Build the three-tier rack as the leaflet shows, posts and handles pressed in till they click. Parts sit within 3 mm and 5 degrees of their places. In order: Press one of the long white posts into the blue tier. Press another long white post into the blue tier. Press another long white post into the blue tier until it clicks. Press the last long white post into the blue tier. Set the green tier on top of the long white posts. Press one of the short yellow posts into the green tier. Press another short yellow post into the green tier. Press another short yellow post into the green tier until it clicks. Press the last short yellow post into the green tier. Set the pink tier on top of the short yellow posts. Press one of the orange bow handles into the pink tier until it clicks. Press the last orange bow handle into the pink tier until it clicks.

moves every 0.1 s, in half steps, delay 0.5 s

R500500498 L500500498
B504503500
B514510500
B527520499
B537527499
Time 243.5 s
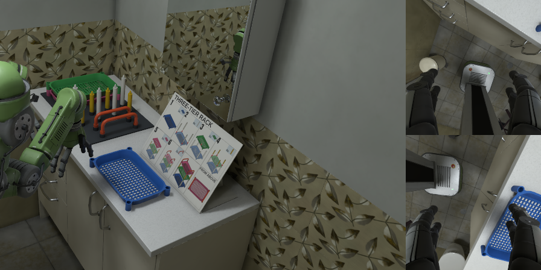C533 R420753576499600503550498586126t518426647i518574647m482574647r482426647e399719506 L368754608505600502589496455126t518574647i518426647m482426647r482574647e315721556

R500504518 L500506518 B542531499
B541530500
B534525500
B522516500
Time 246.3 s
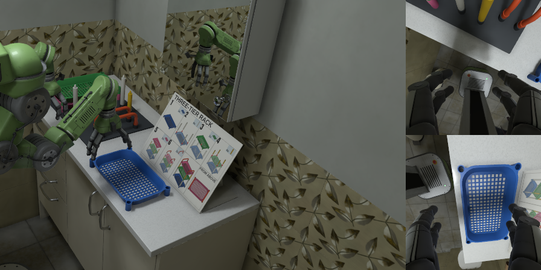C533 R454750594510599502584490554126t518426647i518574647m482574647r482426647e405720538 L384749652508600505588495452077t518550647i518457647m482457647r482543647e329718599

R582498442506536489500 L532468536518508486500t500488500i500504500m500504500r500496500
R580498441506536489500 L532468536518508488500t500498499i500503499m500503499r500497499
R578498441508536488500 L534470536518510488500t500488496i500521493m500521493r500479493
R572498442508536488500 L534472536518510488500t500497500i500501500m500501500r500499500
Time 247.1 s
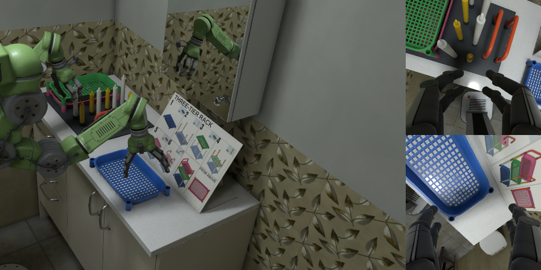C533 R490750570524597500597476502126t518426647i518574647m482574647r482426647e414723537 L399736670526593525580494440033t518529646i518479645m482479645r482521645e338720608

R543498442510534488500 L530494537518508490500
R539498443512534487500 L527498533516506491500
R539498443512534487500 L521508524513504493500
R539498443512534489500 L513516516509504496500
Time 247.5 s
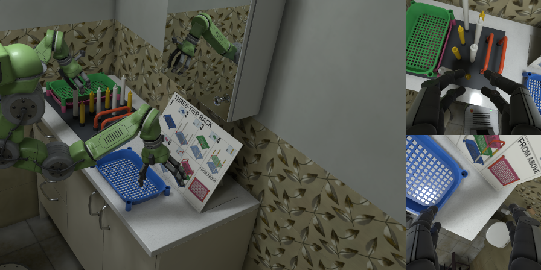C533 R504750557531595499592470475126t518426647i518574647m482574647r482426647e419724536 L407732678534587535575496434034t518526647i518476647m482476647r482524647e342722612

R537500441514534489500 L508516511
R537498441514532489500 L503514505
R537498441514532489500
R537498443514534489500 L498502498
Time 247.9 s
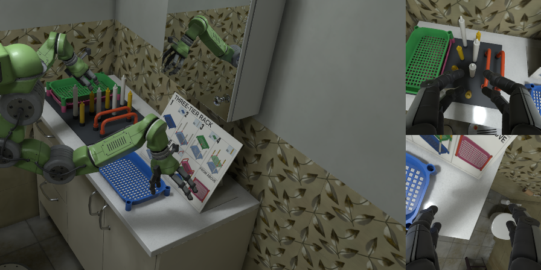C533 R514750545538592498580466450126t518426647i518574647m482574647r482426647e421725533 L414732685541581542572499431034t518525647i518475647m482475647r482525647e343725613

R538498445514532489500
R534498448512528489500e522512487 Le503512504
R530498457509520492500
R525496470505510495500
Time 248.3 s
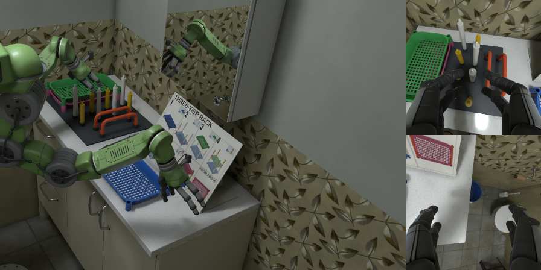C533 R523750532544590498563468429126t518426647i518574647m482574647r482426647e425725530 L415735687542580543571500430034t518525647i518475647m482475647r482525647e343726613

R513498485502504498500
R501498496
hold
R496496499500500498500
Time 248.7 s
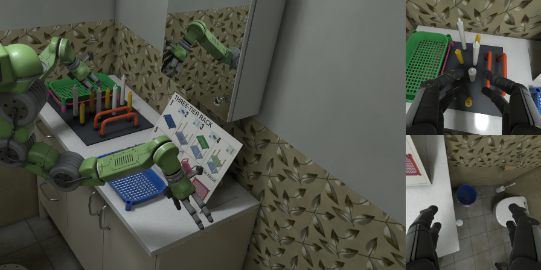C533 R532750521549587496544472415126t518426647i518574647m482574647r482426647e430726527 L415735687542580543571501430034t518525647i518475647m482475647r482525647e343727614

hold
hold
hold
hold
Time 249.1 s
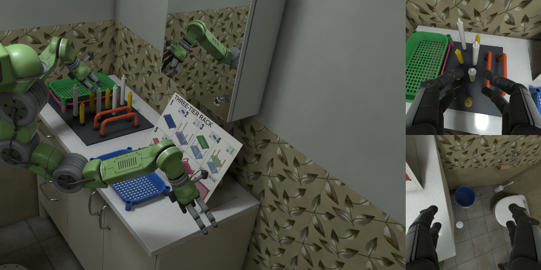C533 R533750520550587496543472414126t518426647i518574647m482574647r482426647e431726527 L415735687542580543571500430034t518525647i518475647m482475647r482525647e344727614

R496496501 L494498499
R494496501
hold
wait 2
L501516506
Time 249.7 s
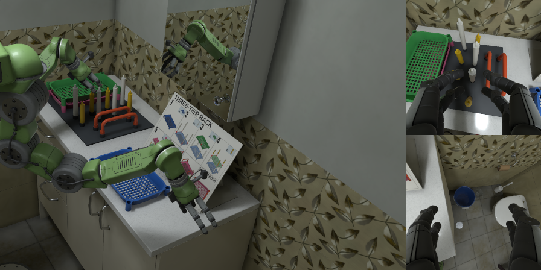C533 R533750519550586496543472414126t518426647i518574647m482574647r482426647e431726527 L415735687542580543571501430034t518525647i518475647m482475647r482525647e343727614

L504536509t500498500i500502500m500502500r500498500
L505548513500498498500t500492498i500510497m500510497r500490497
L507552513t500498500i500502500m500502500r500498500
L504548509t500496501i500503501m500503501r500497501
L503538505t500497501i500502502m500502502r500498502
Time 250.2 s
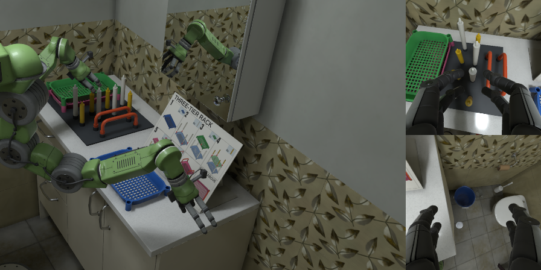C533 R533750520550586496543471414126t518426647i518574647m482574647r482426647e430726527 L415735687542580544571500430034t518525647i518475647m482475647r482525647e343727614

L500520502t500495500i500504500m500504500r500496500
Lt500494500i500506500m500506500r500494500
Lt500495500i500506500m500506500r500494500
Lt500500499i500501500m500505500r500495500
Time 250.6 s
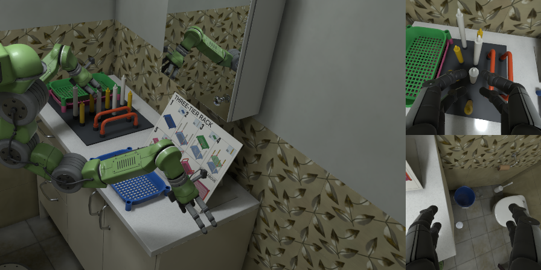C533 R533750520550586496543471414126t518426647i518574647m482574647r482426647e430726527 L417746690542580543572500431025t518521646i518480646m482480646r482520646e342731613

Lt500501499i500500499m500506500r500494500
Lm500506500r500494500
Lm500505500r500494500
Lm500506500r500494500
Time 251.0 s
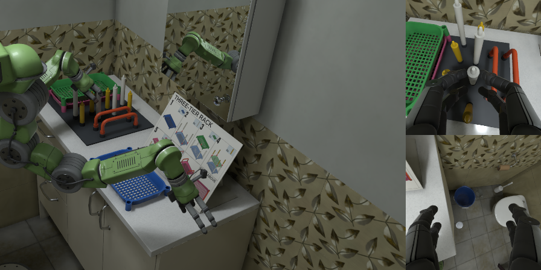C533 R533750520550586496543472414126t518426647i518574647m482574647r482426647e430726527 L417749690542579544572500431017t518516647i518482647m482484647r482516647e342732613

Lt500488496i500518493m500516492r500484492
Lt500471484i500540475m500537472r500463472
Lt500460471i500553454m500549449r500451449
Lt500459469i500554451m500549447r500451447
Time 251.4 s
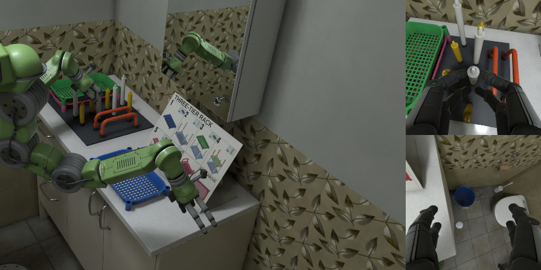C533 R533750520550586496543471414126t518426647i518574647m482574647r482426647e430726527 L417749690542579544572500431019t518517647i518482647m482491647r482509647e342732613

Lm500549448
hold
Lt500461471
hold
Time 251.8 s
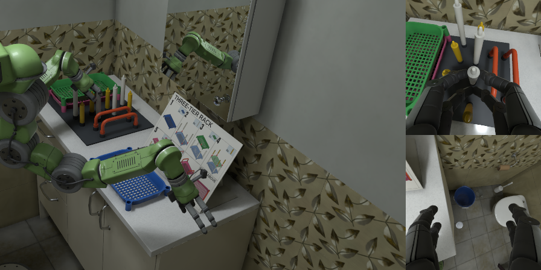C533 R533750520550586496543472414126t518426647i518574647m482574647r482426647e430726527 L417749690542579544572500431013t518514646i518485646m482495645r482505645e342732613

L498496498
L498480498
L498460498
L501434494498502500500
L507416486498504500500
L519408474498506502500
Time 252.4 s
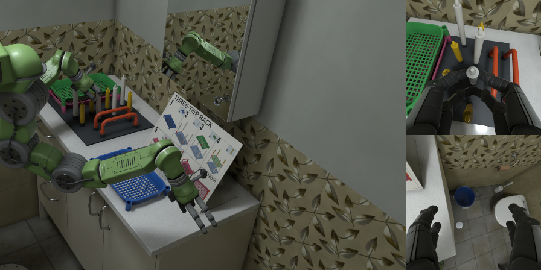C533 R533750520550586496543471414126t518426647i518574647m482574647r482426647e430726527 L417749690542579544572500431012t518513645i518484645m482496645r482504645e342732613

L528412459498508502500
L545428442498514502500
L557452427498516502500
L563474418498518502500
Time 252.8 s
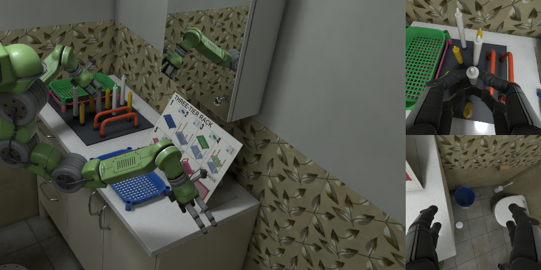C533 R533750520550586496543471414126t518426647i518574647m482574647r482426647e430726527 L418739689543580543571500430012t518513645i518484645m482496645r482504645e345727615

L564486413498520502500
L564496413496520503500
L564498415496520503500
L566498413498522500500
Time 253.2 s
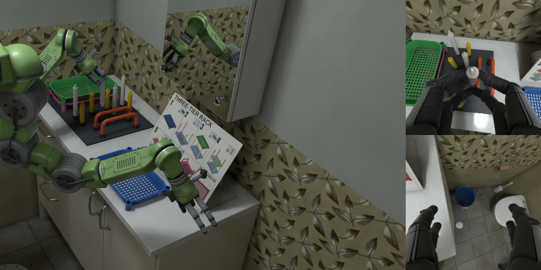C533 R533750520550586496543471414126t518426647i518574647m482574647r482426647e430726527 L426723679544581539566500424012t518513645i518484645m482496645r482504645e353719616

L566498413498522500500
L564500413498520498500
L564500413498520498500
L564502413500520498500
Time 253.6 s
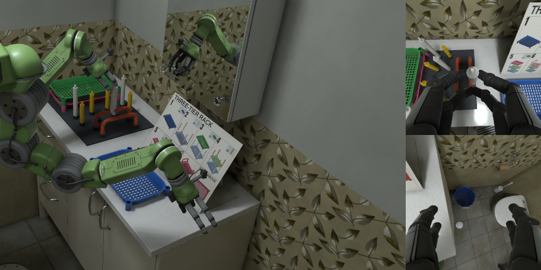C533 R533750520550586496543471414126t518426647i518574647m482574647r482426647e430726527 L441720661547583531554501416012t518513645i518484645m482496645r482504645e359716611

L564506415500520498500
L564510415500522498500
L564514415499522496500
L564518415499520496500
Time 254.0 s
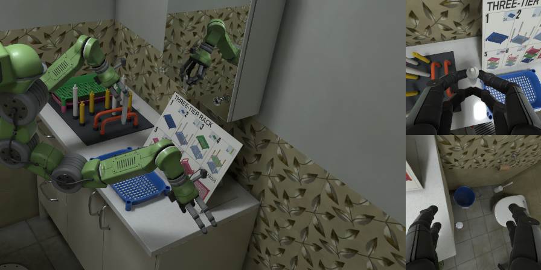C533 R533750520550586496543471414126t518426647i518574647m482574647r482426647e430726527 L456721642551583523541500409012t518513645i518484645m482496645r482504645e366714606

L562522416499520496500
L562524416499520496500
L563526418499520494500
L563528418499518494500
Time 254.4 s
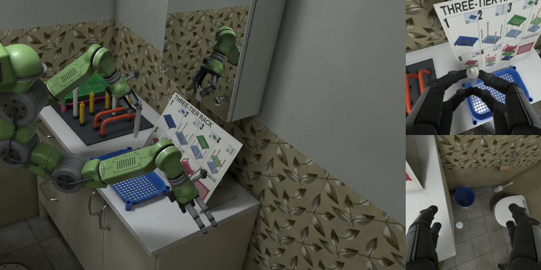C533 R533750520550586496543471414126t518426647i518574647m482574647r482426647e430726527 L471722623554583515527500404012t518513645i518484645m482496645r482504645e374712600

L561528420501518494500
L558530423501518494500
L551534432501516494500
L534536456501512496500
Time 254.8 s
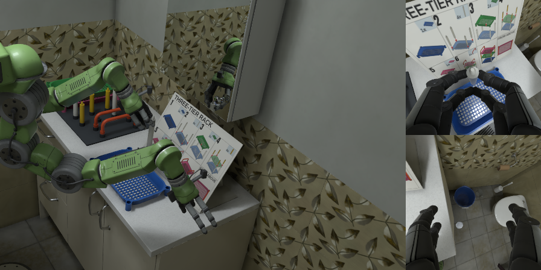C533 R533750520550586496543471414126t518426647i518574647m482574647r482426647e430726527 L485728605556582507512499401012t518513645i518484645m482496645r482504645e381710595

L514534481499506496500
L501520496
hold
Lt500462472i500555450
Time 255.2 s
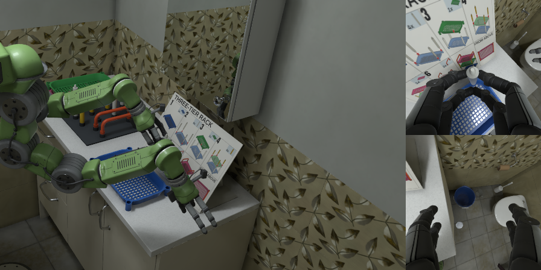C533 R533750520550586496543471414126t518426647i518574647m482574647r482426647e430726527 L499734587559581499499500400012t518513645i518484645m482496645r482504645e389706589

hold
L496500499
L498504498502500500500
L500510498504500499500
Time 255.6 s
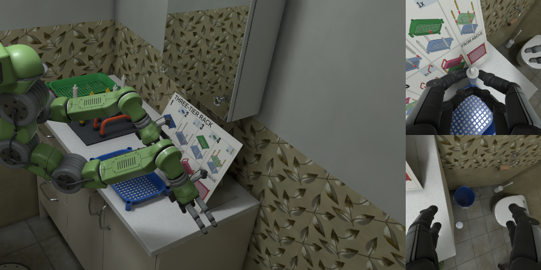C533 R533750520550586496543471414126t518426647i518574647m482574647r482426647e430726527 L503740583560580497495500400012t518513645i518484645m482496645r482504645e389707588

L500514498504500499500
L498518498504500501500
L496520499
L496522499
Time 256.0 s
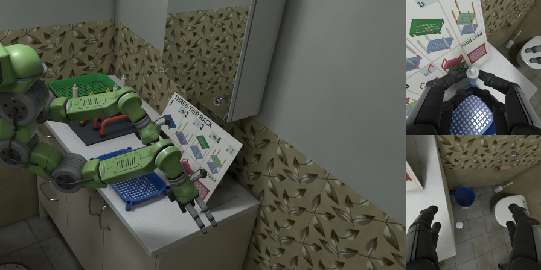C533 R533750520550586496543472414126t518426647i518574647m482574647r482426647e430726527 L502741583560580497495500400012t518513645i518484645m482496645r482504645e389708588

L496526501
L496528501
L496532501
L494540499
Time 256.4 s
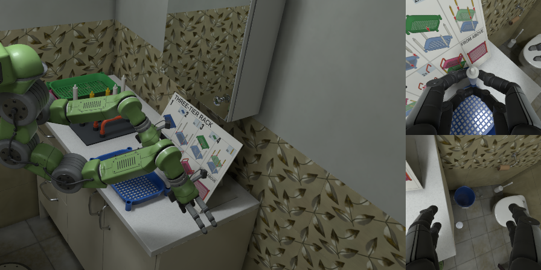C533 R533750520550586496543471414126t518426647i518574647m482574647r482426647e430726527 L503744583560580499495503400012t518513645i518484645m482496645r482504645e389708587

L494540499t500461471i500555452
hold
L496538501
hold
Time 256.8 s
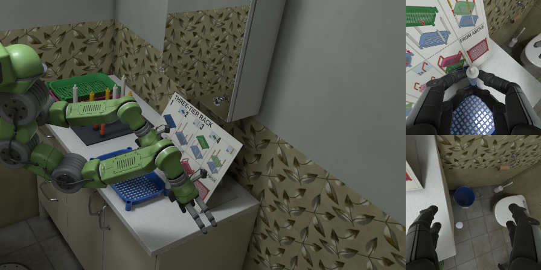C533 R532750520550586496543471414126t518426647i518574647m482574647r482426647e430726527 L503748583561579499495503400012t519512644i518484645m482496645r482504645e388710587

hold
hold
L494526501
L494516501t499469481i500547468m500542464r500458464
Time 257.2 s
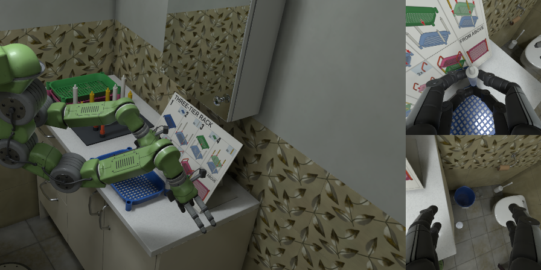C533 R532749519550586496543471414126t518426647i518574647m482574647r482426647e431726527 L503748582563578500495503400012t519512644i518484645m482496645r482504645e388711587

L496508501t500489495i500519493m500517491r500483491
L496500501t501500500i500500501m500500501r500500501
L496500501t500501500i500499500m500499500r500501500
Lt500501499m500499499r500501499
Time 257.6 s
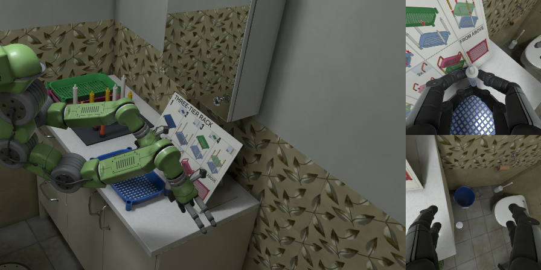C533 R532749519550586496543471414126t518426647i518574647m482574647r482426647e430726527 L503748582563578500495503400012t519512644i518484645m482496645r482504645e388711587

Lt500501500i500499500m500499499r500501499
Lt500505500i500495500m500494500r500506500
Lt499509501i500493500m500487500r500513500
L494494501t499509502i500495500m500487501r500513501
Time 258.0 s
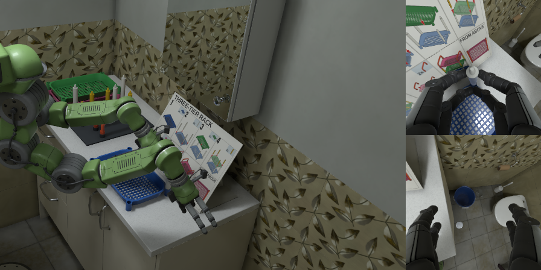C533 R533750520550587496543472414126t518426647i518574647m482574647r482426647e430726527 L503748582560580499495503400017t519514645i518482646m482493646r482507646e389710587

L488480500t500504502i500499501
L476466505t500499501i500502501
L462458524500496500500i500503500
L449460549498490502500i500502500m500498500r500502500
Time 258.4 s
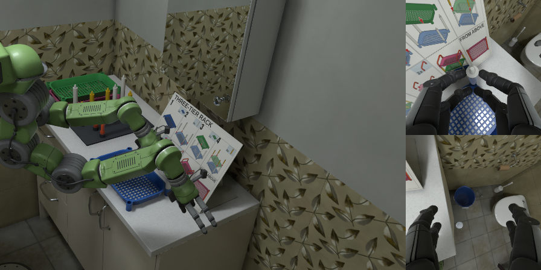C533 R533750520550586496543471414126t518426647i518574647m482574647r482426647e430726527 L503748582560580499495503400026t519520645i518478646m482487646r482512646e389710587

L443470571499484504500m500499500
L442484587499482504500r500501500
L444490593499482504500
L444490595499480504500t500501500i500499500m500499500
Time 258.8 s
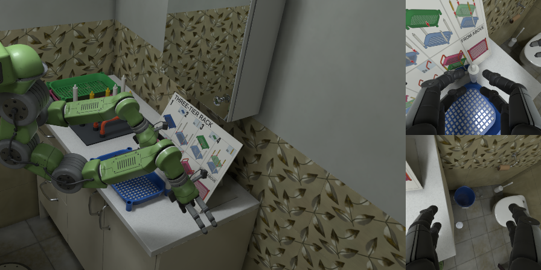C533 R533750520550587496543472414126t518426647i518574647m482574647r482426647e430726527 L499742585560580500496503400030t519523646i518477647m482479646r482521646e386711588

L444490593499480504500
L444490593501480504500
L442490594500480502500
L442490596500480502500r500501500
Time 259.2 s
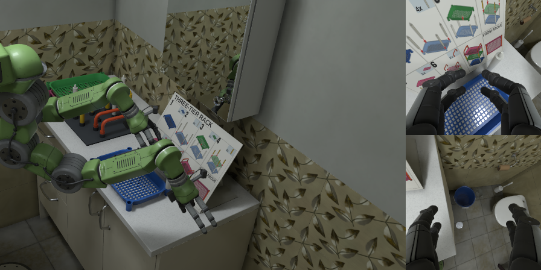C533 R533750520550586496543472414126t518426647i518574647m482574647r482426647e430726527 L487738602558581506508501400028t519522646i518478647m482478646r482522647e379715594

L442490596500480502500
L444490593500480502500
L444492593500480502500
L444490593500478500500t500501500i500499500m500499500r500501500
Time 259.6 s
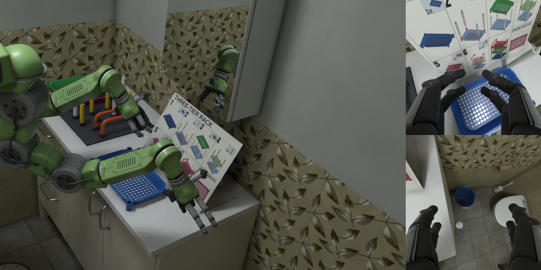C533 R533750520550586496543472414126t518426647i518574647m482574647r482426647e430726527 L475736622555582513522501403030t519523646i518477647m482477646r482522647e372718601

L443490591502480500500
L443490591502480500500
L444492593502480500500
L444494593502480500500i500499500m500499500
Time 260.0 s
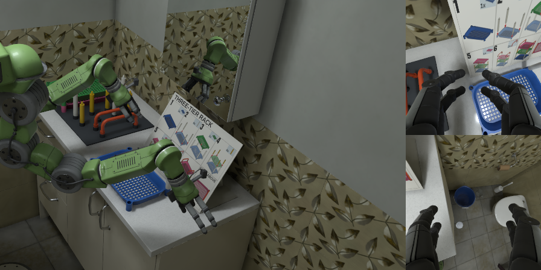C533 R533750520550586496543472414126t518426647i518574647m482574647r482426647e430726527 L464734643552583521536501407030t519523646i518477647m482477646r482523647e367719607

L444496593502480500500
L443498591502480498500
L443498591502480498500
L443498591502480498500t500501500r500501500
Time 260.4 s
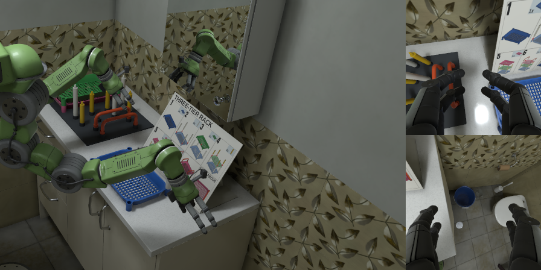C533 R533750520550586496543472414126t518426647i518574647m482574647r482426647e430726527 L452732663549582529550501413032t519524647i518476647m482476647r482524647e362720613

L445500589504482497500
L451502579503484495500
L470512555502488498500
L490524529
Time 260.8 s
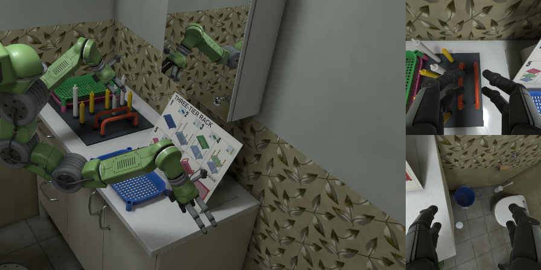C533 R533750520550586496543472414126t518426647i518574647m482574647r482426647e430726527 L440732683545582536562501421033t519524647i518475647m482475647r482524647e359720620

L498516511
L498506502
hold
hold
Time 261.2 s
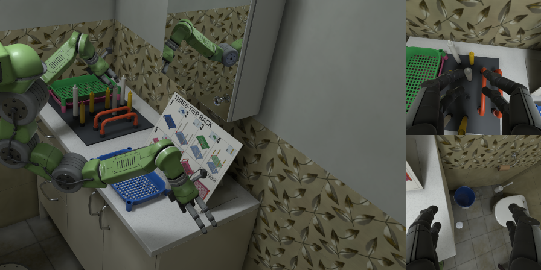C533 R533750520550586496543471414126t518426647i518574647m482574647r482426647e430726527 L431733700542580542570500429034t519525647i518475647m482475647r482525647e356720625

L498516500
L501532504t500498500i500501500m500501500r500498500
L505546505500500498500t500494498i500511497m500510497r500490497
L505548505t500498500i500503500m500502500r500498500
